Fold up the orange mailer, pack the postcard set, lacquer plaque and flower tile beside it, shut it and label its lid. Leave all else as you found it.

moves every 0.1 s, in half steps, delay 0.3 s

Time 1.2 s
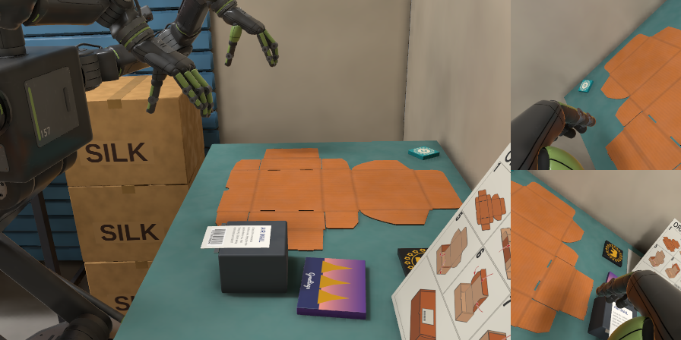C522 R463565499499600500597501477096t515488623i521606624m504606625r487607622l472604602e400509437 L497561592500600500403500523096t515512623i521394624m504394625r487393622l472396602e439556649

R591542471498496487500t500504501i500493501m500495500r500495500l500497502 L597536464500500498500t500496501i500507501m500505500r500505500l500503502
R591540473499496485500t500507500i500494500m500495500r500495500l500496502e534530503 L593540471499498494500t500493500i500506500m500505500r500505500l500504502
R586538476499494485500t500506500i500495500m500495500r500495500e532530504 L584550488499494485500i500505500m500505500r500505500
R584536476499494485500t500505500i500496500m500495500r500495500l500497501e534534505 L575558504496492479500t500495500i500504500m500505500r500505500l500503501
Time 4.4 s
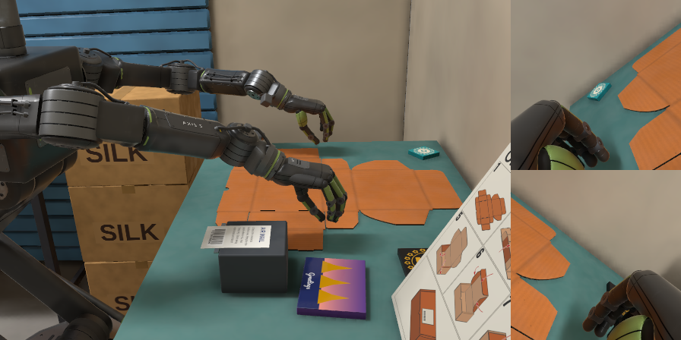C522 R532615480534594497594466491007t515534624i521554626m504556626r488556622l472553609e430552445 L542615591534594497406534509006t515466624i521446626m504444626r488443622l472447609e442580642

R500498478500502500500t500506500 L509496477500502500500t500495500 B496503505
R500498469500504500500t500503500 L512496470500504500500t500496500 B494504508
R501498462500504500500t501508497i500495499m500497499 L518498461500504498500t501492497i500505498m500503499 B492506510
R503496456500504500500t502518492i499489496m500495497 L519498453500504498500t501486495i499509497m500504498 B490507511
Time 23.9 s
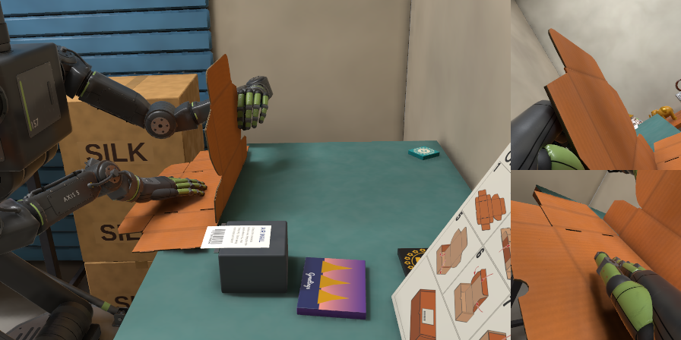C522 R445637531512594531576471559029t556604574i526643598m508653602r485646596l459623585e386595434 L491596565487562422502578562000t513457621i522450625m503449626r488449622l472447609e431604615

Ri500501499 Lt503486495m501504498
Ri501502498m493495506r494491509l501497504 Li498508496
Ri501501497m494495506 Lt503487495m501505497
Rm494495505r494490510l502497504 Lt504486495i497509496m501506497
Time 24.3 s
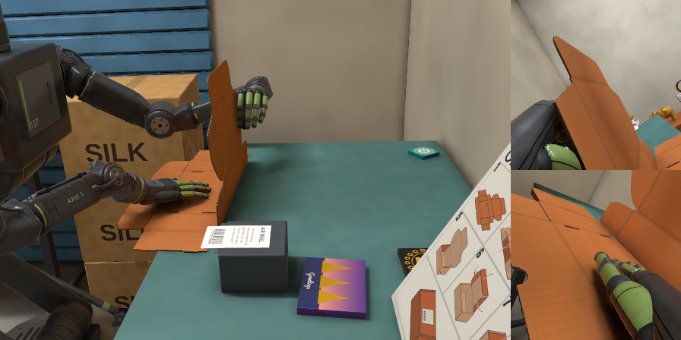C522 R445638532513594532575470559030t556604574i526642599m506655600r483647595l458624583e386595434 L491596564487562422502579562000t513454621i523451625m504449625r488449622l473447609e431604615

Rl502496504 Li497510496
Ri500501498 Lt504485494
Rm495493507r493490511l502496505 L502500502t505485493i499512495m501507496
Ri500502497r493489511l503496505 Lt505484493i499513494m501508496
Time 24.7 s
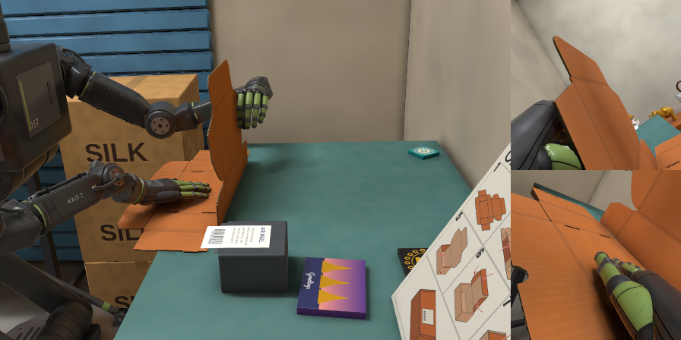C522 R445638532513594532575470559030t556604574i527642599m505655600r483647595l458624584e385596434 L491596564487561422502579562000t513452622i521450625m504448626r488449622l473447609e430604615

Ri500502496m495493507
Ri500502496m495493507l503496505 L502500500t505484492i499513494
Ri500502495m495493507r493488511 Lt506483492m500509495
Ri500500499 L500500500t506482491i500514494
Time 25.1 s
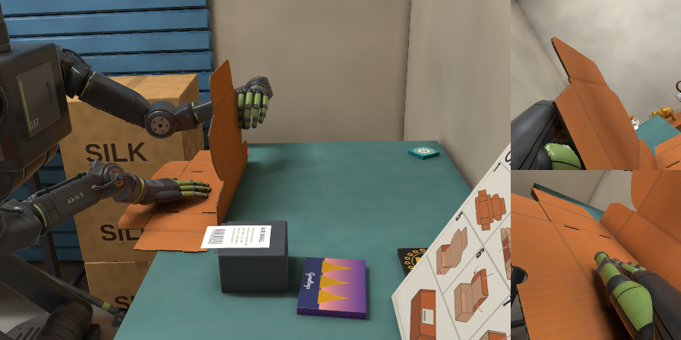C522 R445638532513594532575469559029t556604574i527642599m504654601r483646596l459623585e386596434 L491596565487561422502579562000t511452622i519449625m504448626r488449622l473447609e431604615

Ri500501499 L480504490511504488500e491512515
Ri500501500m496493508r493488512 L453510479523510474500t505482491e481522525
Rl503496505 L436520483530506469500t505480489i496512494m502510495
L431530497532496470500t506479489
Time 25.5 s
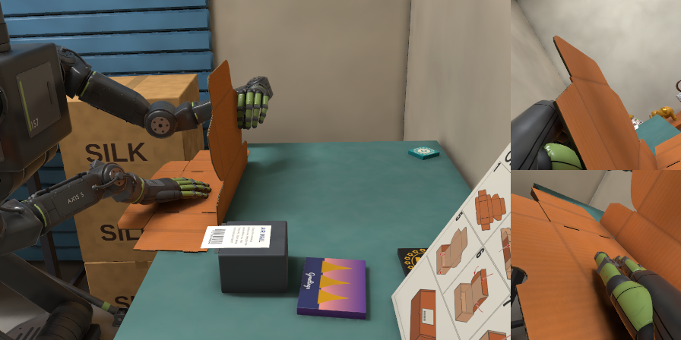C522 R445638532513594532575469559030t556604574i527643597m504654601r483646596l460623585e386596434 L490596564488564424505576564000t513451621i523453624m503448626r488449622l473447609e430605617

Rl502496504 L438542502529488477500
Rm496493507l502497503 L451548501525484485500t505480489
Rr493488511l502497503 L472548499522482494500
Rl502496504 L493546495518480501500
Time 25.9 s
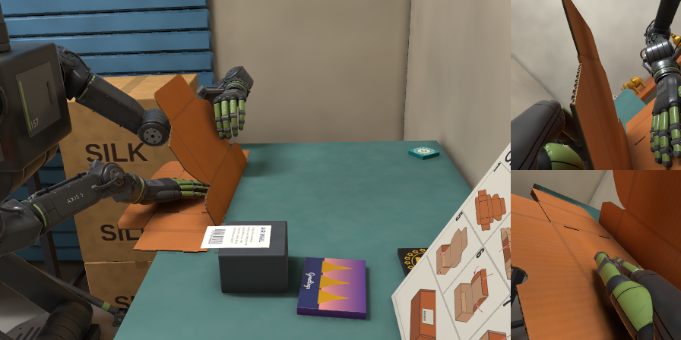C522 R445638532513594532575469559030t556604574i527644597m504654602r483646597l460623586e386595434 L475605563507583444518554582000t513450621i522454624m505448626r488449622l473447609e420614624

Rm497493507 L510540490517480507500
Rr493487512l501497504 L516540489517482509500t504486492i498508496m500508496
Rl501497504 L516540491515486507500t502494496i499504499m499506497
Rm498493507 L511540494513490507500t501502500i499499501m499503499
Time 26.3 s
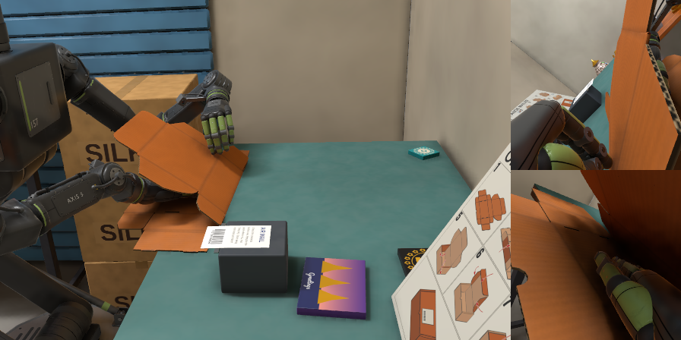C522 R445638532513594532575469559030t556604574i527644597m503653602r482645597l461622586e386595434 L474612562514589456506544590000t513450621i522454624m505448626r488449622l473447609e414619627

Rr494487512l501497503 L507534495509494506500t500506501i500497501m499502499
Rl501496503
Rm499493507l501497503 Li501496501m500501499
hold
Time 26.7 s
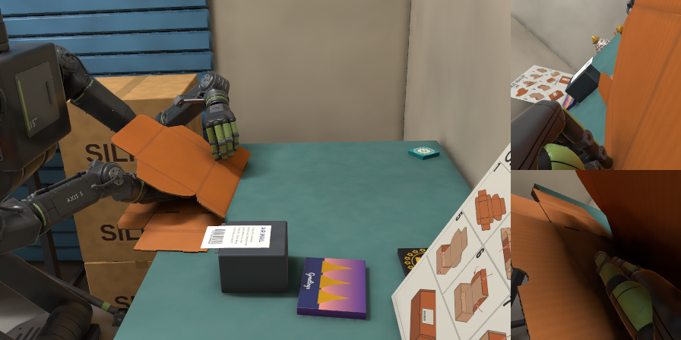C522 R445638532513594532575470559030t556604574i527644597m503653602r481645597l460622586e386595434 L475615562514592464497537593000t512454621i522454624m503449626r488449622l473447609e415619627

Rm500493507 Lt501502501
Rr495486512 Li502495502
Rl501498503
Rr496486512 Lt500503500
Rm500493507r496486513
Rr496485513l500498502 Li501495502
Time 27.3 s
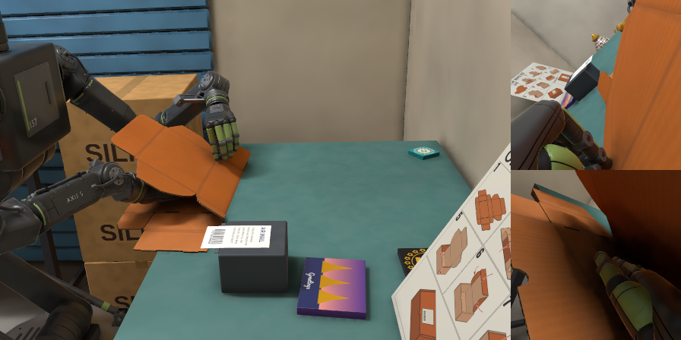C522 R445638532513594532575470559030t556604574i527644597m503653602r481645597l461622586e386595434 L475615562513592464497537593000t512455621i523455624m503449626r488449622l473447609e415619627

R500528492m500493507r496485514l500498501
Rm500493508l499499501
Rl500498502 L507532495
Li502495502
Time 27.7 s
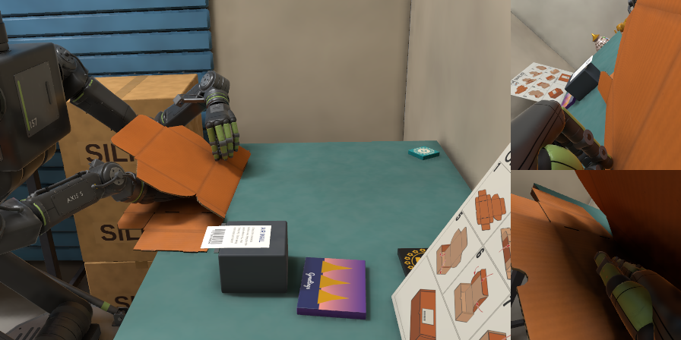C522 R445638532513594532575470559030t556604574i527644597m504653602r482645597l461623586e386595434 L475615562513592464497537593000t512456620i523454624m503449626r488449622l473447609e415618627

Rl500497502
Rm500493507
hold
Rl499499502
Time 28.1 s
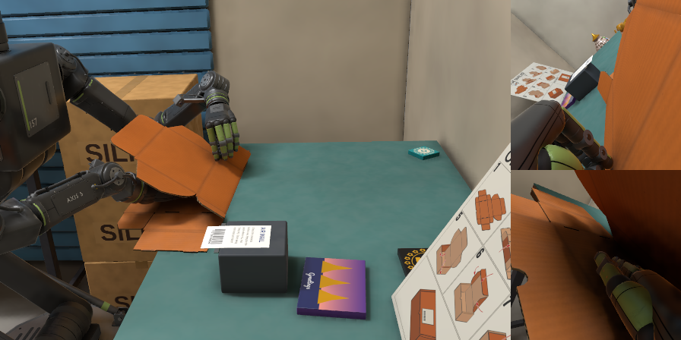C522 R445638532513594532575470558030t556604574i527644597m504653602r482645597l461622585e386595434 L475615562513592464497537593000t512456620i523454624m503449626r488449622l473447609e415618627

Rl499499501
Rm501493507r496485514l499498502
Rl499498503
Rr496484515l499497504
Rl499498503
Rl499498501
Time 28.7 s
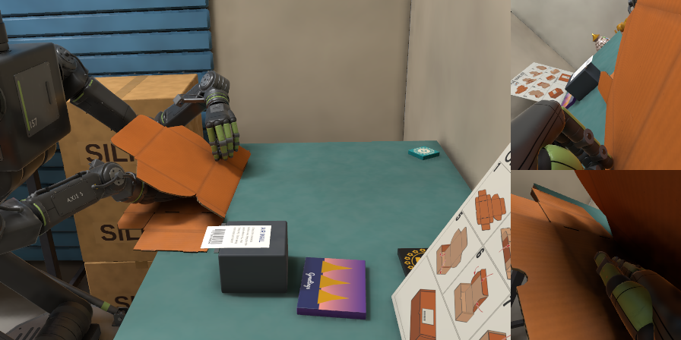C522 R445638532513594532575470558030t556604574i527644597m504653602r482645597l460623585e386595434 L475614562513592464497537593000t512456620i523454624m503449626r488449622l473447609e415618627

hold
hold
Rm500494507
hold
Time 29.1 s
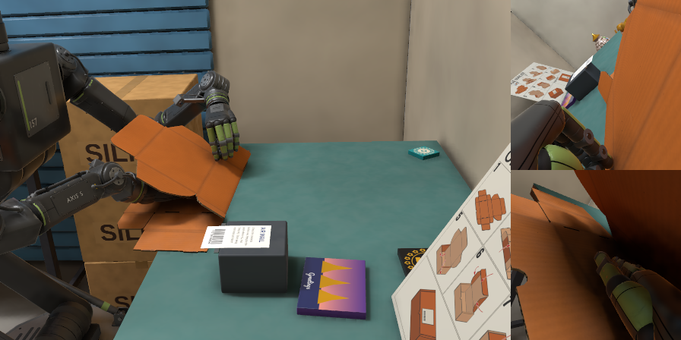C522 R445638532514594532575469558030t556604574i527644597m505653602r483645598l461622587e386595434 L475614562513592464497537593000t512456620i523454624m503449626r488449622l473447609e415618627

hold
Rm500494506l498499500
Rm500495505l498499499
Rr495485513l498499499
Rl498500498
Rl498501497 Lm501501500
Rl498502496
Rl498502495
Rl498503494
Rl499503494
Rr495484514l499503494
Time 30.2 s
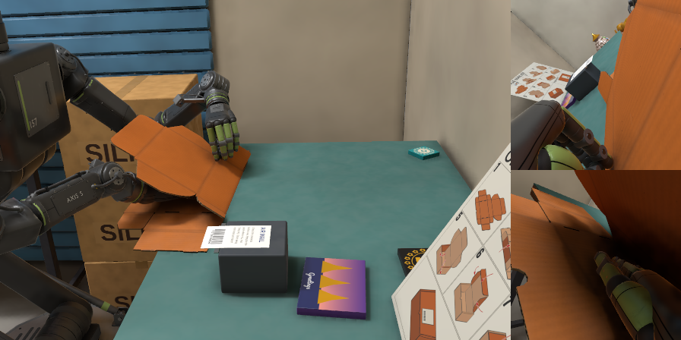C522 R445638532513594532575470558030t556604574i527644597m504654602r482645597l459624584e386595434 L475614562513592464497537593000t512456620i523454624m504449626r488449622l473447609e415618627

Rl500502496
Rr495483515l501501499
Rl501500500
hold
Rl500499501
Rl500498502
Rr495482516
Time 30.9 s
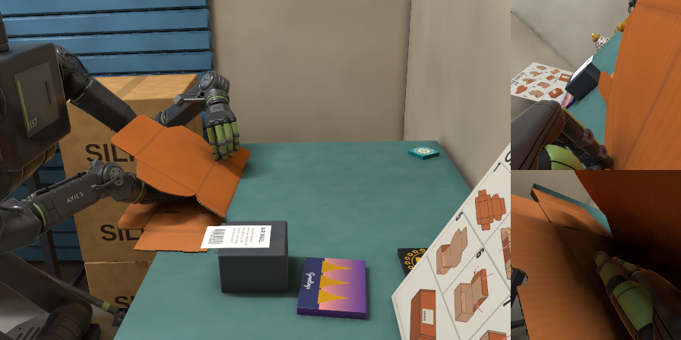C522 R445638532513594532575470558030t556604574i527644597m504654601r482646596l460625583e386595434 L475614562513592464497537593000t512456620i523454624m504449626r488449622l473447609e415618627

hold
Rm500493507
Rl500499501
Rl500499502
Rr495482516
hold
Rm500494507l501497503
Rr495482516l501496504
Rl501498502
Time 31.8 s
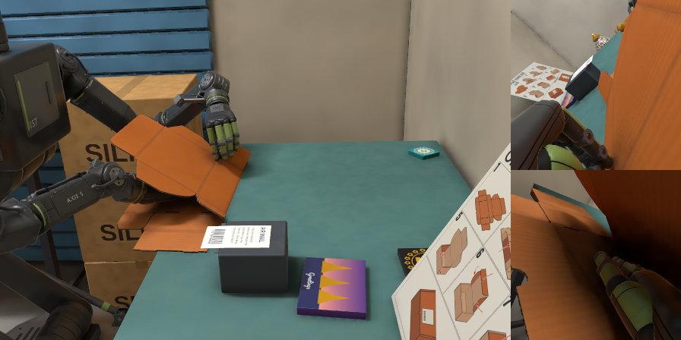C522 R445638532513594532575470558030t556604574i527644597m504653602r482645597l460623585e386595434 L475614562513592464497537593000t512456620i523454624m504449626r488449622l473447609e415618627

Rr495482516l500499500
hold
Rm500495505l500499500
Rl500501500
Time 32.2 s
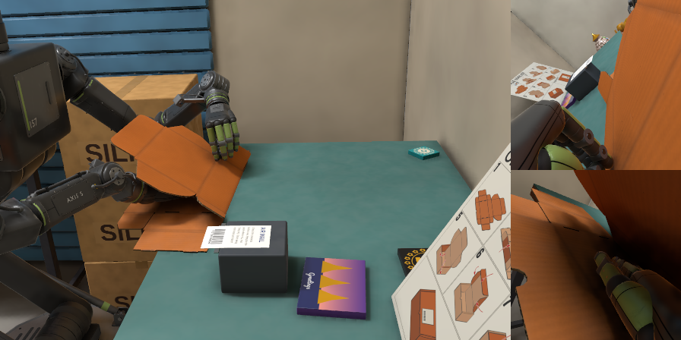C522 R445638532513594532575469558030t556604574i527644597m504653602r482645597l460622585e386595434 L475614562513592464497537593000t512456620i523454624m504449626r488449622l473447609e415618627

Rr495482515l500501499
Rm500494506l500499501
Rl500499501
Rr495481516l500499502
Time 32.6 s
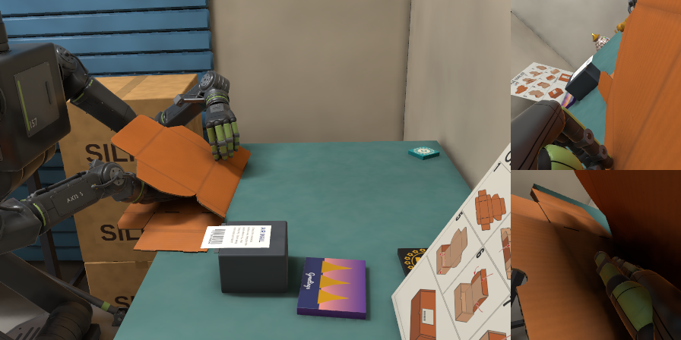C522 R445638532513594532575469558030t556604574i527644597m504653602r482645597l460624584e386595434 L475614562513592464497537593000t512456620i523454624m504449626r488449622l473447609e415618627

hold
hold
hold
Rm500495506
hold
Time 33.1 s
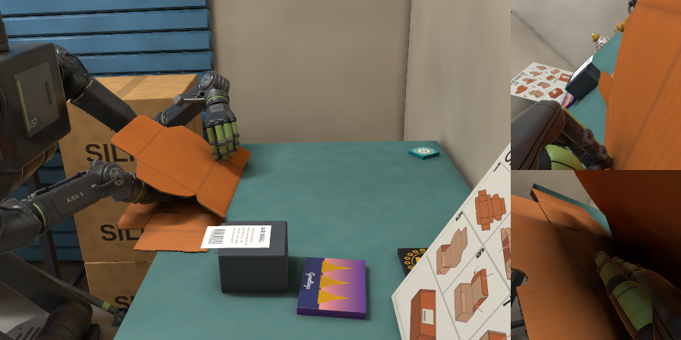C522 R445638532513594532575470558030t556604574i527644597m504653602r482645597l460623585e386595434 L475614562513592464497537593000t512456620i523454624m504449626r488449622l473447609e415618627

Rl499499501
Rm500495505
hold
hold
Rl500499500
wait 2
Rl500499501
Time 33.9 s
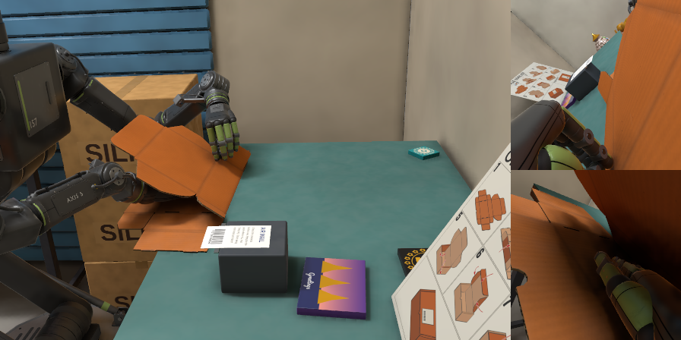C522 R445638532513594532575470558030t556604574i527644597m504653602r482645597l460623585e386595434 L475614562513592464497537593000t512456620i523454624m504449626r488449622l473447609e415618627

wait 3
Rr495481516
hold
Rl500499502
hold
Rl500499501
hold
Rr495481517
hold
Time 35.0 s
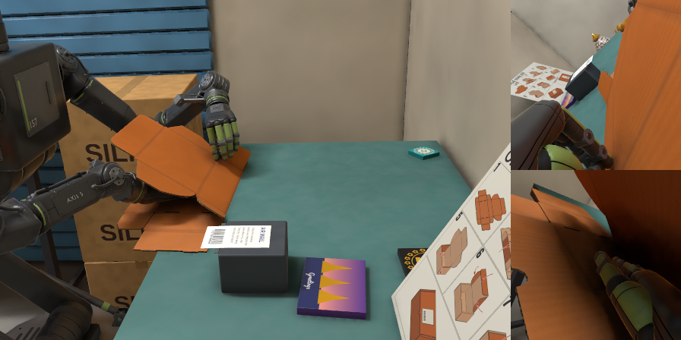C522 R445638532513594532575470558030t556604574i527644597m504653602r482645597l460623585e386595434 L475614562513592464497537593000t512456620i523454624m504449626r488449622l473447609e415618627

Rl500499502
Rr495481516
Rl500499501
Rl499500500
hold
Rl500499501
Rl500500499
Rr495481516l500500499
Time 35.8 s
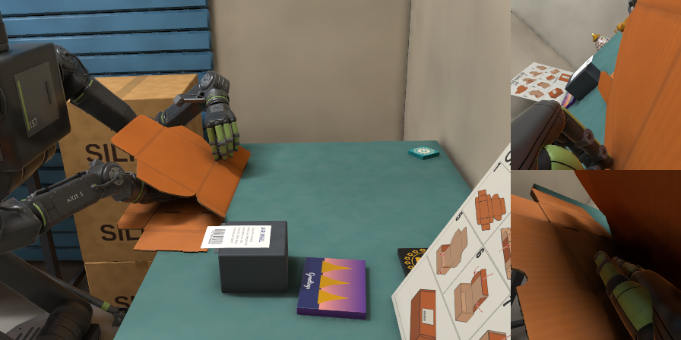C522 R445638532513594532575469558030t556604574i527644597m504653602r482645597l460623585e386595434 L475614562513592464497537593000t512456620i523454624m504449626r488449622l473447609e415618627

Rl500499501
hold
Rm499496505
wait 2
Rr495480516
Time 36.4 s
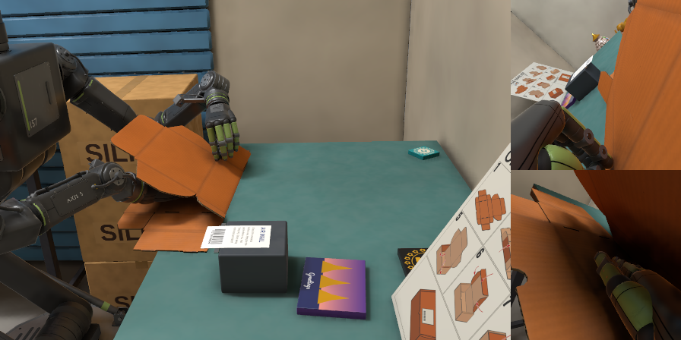C522 R445638532513594532575469558030t556604574i527644597m504653602r482645597l460623585e386595434 L475614562513592464497537593000t512456620i523454624m504449626r488449622l473447609e415618627

Rl501500501
hold
Rm500495504
Rl500499501
Rm500496504
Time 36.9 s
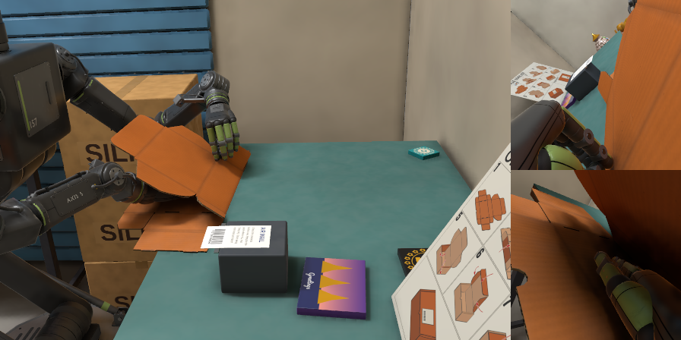C522 R445638532513594532575469558030t556604574i527644597m504654602r482645597l460623585e386595434 L475614562513592464497537593000t512456620i523454624m504449626r488449622l473447609e415618627

Rm500495505r495480517l499500500 L505530497502500500500
Rm500496504l500500499 L497500504489516496500
Rm500495505 L487462512472536488500
Rm499495506r494480517l500499501 L498436510465538491500
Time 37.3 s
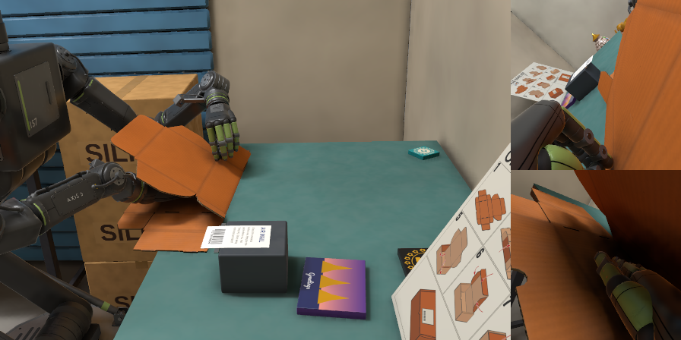C522 R445638532513594532575470558030t556604574i527644597m504653602r482645597l460623585e386595434 L475614562513592463497537593000t512456620i523454624m504449626r488449622l473447609e415619627

Rm498495506 L526432505469526502500
Rl499500499 L563446500474512519500i499500500
Rm498496504r493481516 L590458497477498534500
Rm498497504 L603480496477486542500i498501500
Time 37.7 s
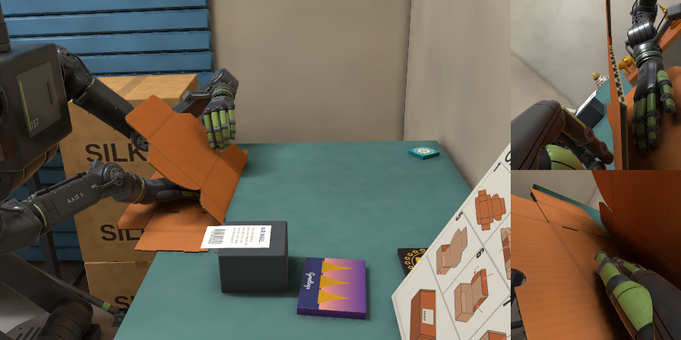C522 R445638532514594532575469559030t556604574i527644597m505653603r483644598l461623586e386595434 L476604563506581442519556581000t513457621i525450626m504449626r488449622l473447609e420615625

Rl499500498 L607506494479476547500i498502500
Rl499500498 L595526516481470553500
Rm498497503r493481516l499501497 L577530544485468556500
Rl499502496 L547522542490478539500m500501499
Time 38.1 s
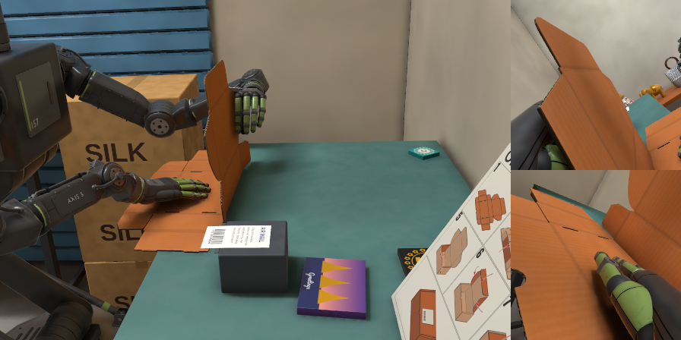C522 R445638532514594532575469559030t556604574i527644597m505653603r483644598l460622586e386595434 L496599562488569428493571570000t513457621i523450626m504449626r488449622l473447609e432601617

Rl499502495 L519510518497490516500t499500501
Rr493481516l499503494 L506502503i500502500
Rl499502495
Rr492481516l499503494
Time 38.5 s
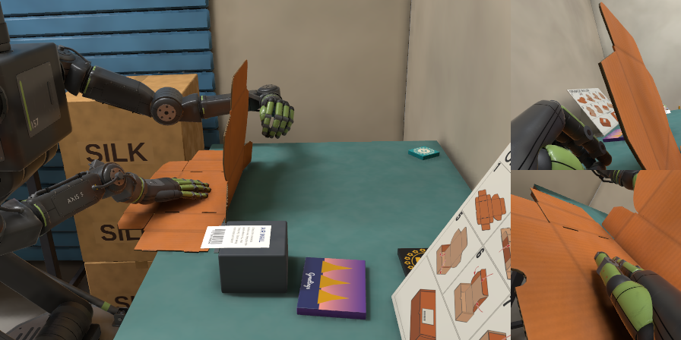C522 R445638532514594532575469559030t556604574i527644597m505653602r483645597l460623585e385595434 L506603568481558421463570561000t512457621i522450625m504450625r488449622l473447609e435594617

R500522492l500501498 L502496500i499502499
R500510492l500500499e513482507 L502484500e498486500
R499494494e513466507 L500468500t499500500e498470500
R499476494l500501499e511454504 L500454498e498460500
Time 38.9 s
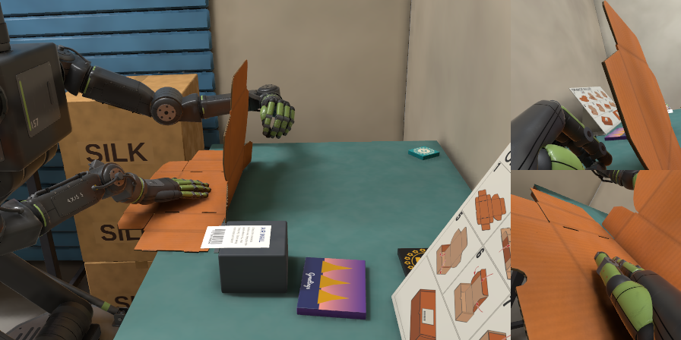C522 R445638532513594532575469559030t556604574i527644597m505653602r483645597l460625583e386595434 L506602568482559421463570561000t512457622i522450625m504449626r488449622l473447609e435595618

R497464493m500501499r495484513l500501499e510452502 L498450498e500460500
R497458495m501502497r496489508l500501498e508454502 L498450500e500460500
R496460497m501503497r500495503e506460501 L496458501e500462500
R498460500r504511491e504462503 L496460501e500462500
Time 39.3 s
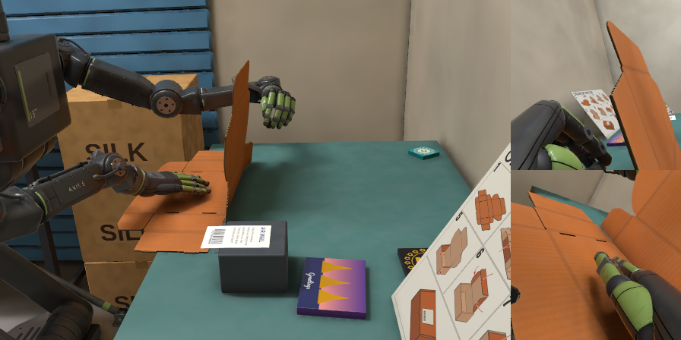C522 R445632531509595530577475558029t556604574i527644597m503651605r476632610l460624585e387587434 L507594568482559421462570561000t512457621i522450625m504449626r488449622l473447609e435587618

R498460502r506515488l500501499e504460503 L496460501e500460500
R498460502r506513489l499502497e502460502 L498460502e500458500
R500462500r503508492l500501498e502462502 L498462502e500458500
R500458500m500500499l500501498e502460500 L498458500e500458498
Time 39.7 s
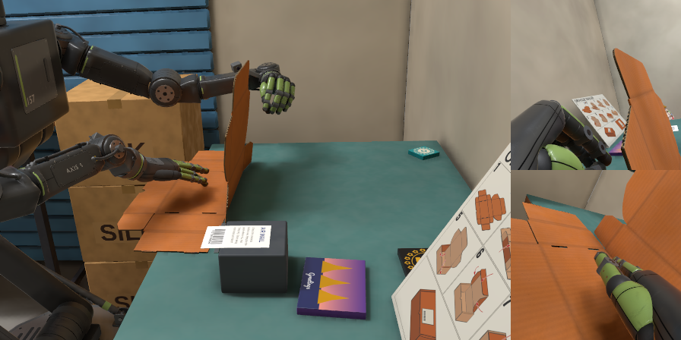C522 R445623531506595529578477558030t556604574i527644597m504654602r479637605l460622586e387578434 L506585568482559421463570561000t512457621i522450625m504449626r488449622l473447609e435579618

R498460502e502460500 L498460500e500458498
R498462502m501500500e500462500 L496460499e500460498
R498468500e500464502 L496466501e500460500
R498478500l499502497e498474502 L498480502e500466498
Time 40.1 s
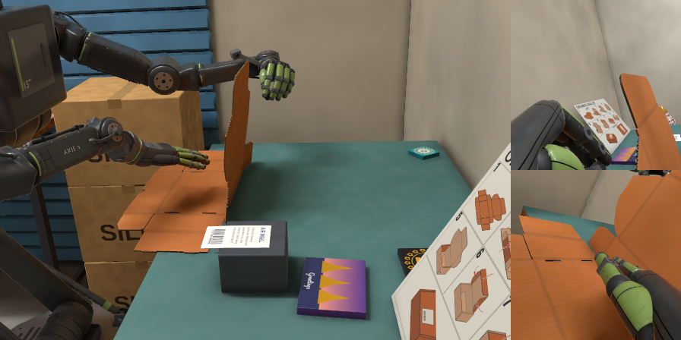C522 R445615531506595529578477558030t556604574i527644597m504653602r482644598l461621587e387569434 L506576568482559421463570561000t512457621i522450625m504449626r488449622l473447609e435570618

L498494502e500482498
hold
hold
hold
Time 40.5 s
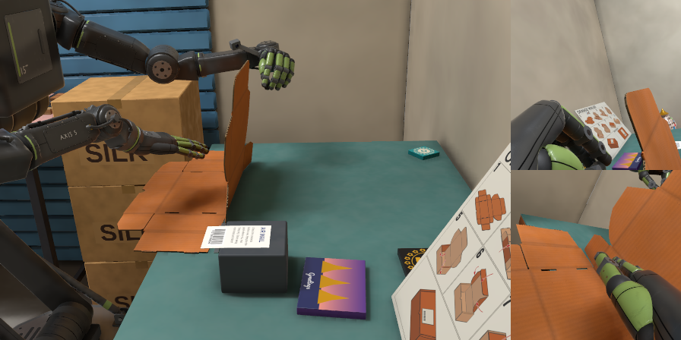C522 R445610531506595529578477558030t556604574i527644597m505654602r482644598l460621587e387564435 L506572568482559421462570561000t512457621i522450625m504449626r488449622l473447609e435564618

hold
Rt502499501l500501498
Rt517485509i498493508m499495504r501499502
Rt522457527i496479518m499481515r502491509l501499501
Rt503429542i495470522m499465520r504477518l505494506
Rt462412541i496472518m500468515r504474517l509488511
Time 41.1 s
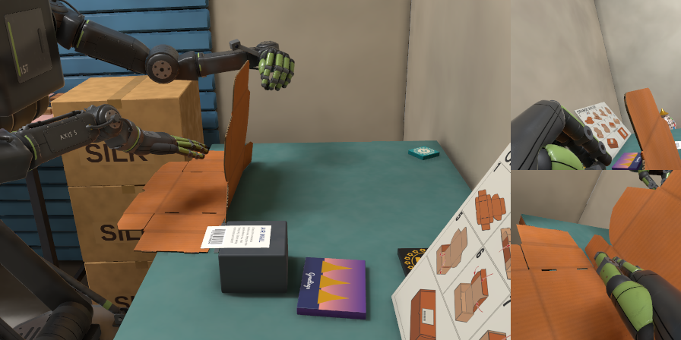C522 R445610531506595529578477558032t561600577i526642599m505652604r482644598l461620588e387564434 L506572568482559421463570561000t512457621i522450625m504449626r488449622l473447609e435564618

Rt441426522i498481510m500478508r503474513l509488510
Rm500487503r502484507
Rt481481497i500497501m500492501l502497502
Rt492493498
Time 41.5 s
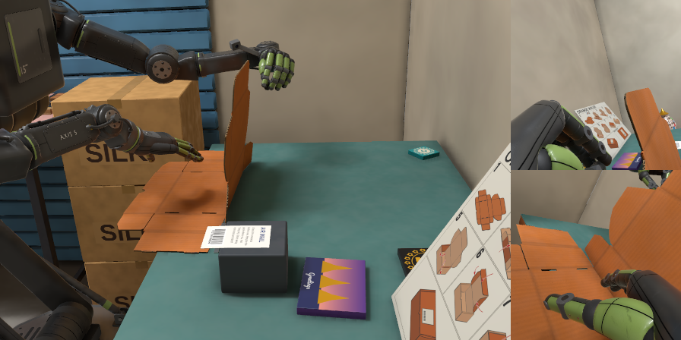C522 R445610531506595529578477558080t552519624i521611622m504617623r486619616l468609599e387564434 L506572568482559421463570561000t512457621i522450625m504449626r488449622l473447609e435564618

R504500501496492499500 L494506511504494503500t499502501i500501500m500500499r500498500l499498500
R516502499490478498500 L485526534515482509500t498512502i500491502m500489502r499489501l498489501
R529500498486466499500 L477542553522472514500t498524502i501480501m499480501r499477501l499482501
R537500499482458499500 L473550564527466518500t500526501i500478500m501479500r500475500l499478500
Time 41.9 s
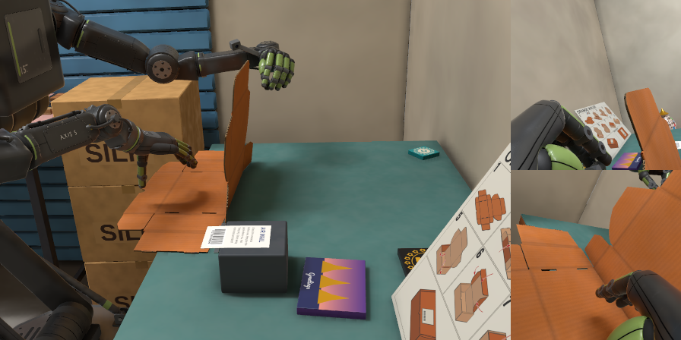C522 R445610530506596528577478560096t517488623i521602625m504607625r488607622l471605602e388563435 L506573569483560422461569561000t512457622i522450626m503449626r488449622l473447609e434566618

R541500498480454496500 L470558570531460518500t502517500i499481498m501488498r501484499l501484499
R542502494478450496500 L468562569533458521500i499488498m501491499l501490499
R542502494478450496500 L469562563530458524500t502502500
R538508495482456497500 L473562542524454531500
